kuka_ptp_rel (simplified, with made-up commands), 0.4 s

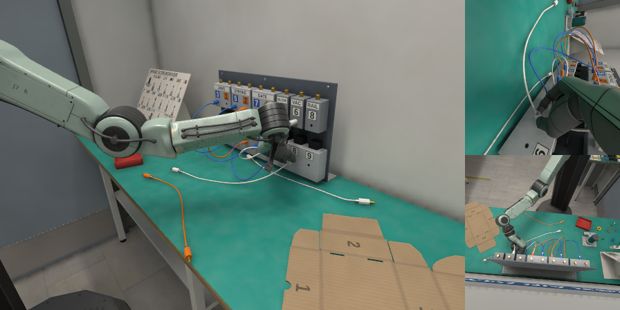R joints 10 48 49 50 -81 -146, 851 34 820, 74 20 -64, -39 91 -17, 0, tips 17 45 147, 27 69 149, 8 54 76, -14 51 67. Torso joints 528. Base. Camera 517 -689 1194, 19 89 -41, 97 -23 -5

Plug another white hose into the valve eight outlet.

PTP_REL {A1 -0.23, A2 1.06, A3 -2.13, A4 0.12, A5 0.85, A6 -0.68}
SET_index({index_x 0.0, index_y -0.2, index_z 0.0})
SET_base({forward 0.0, left 0.0, turn_left -0.05})
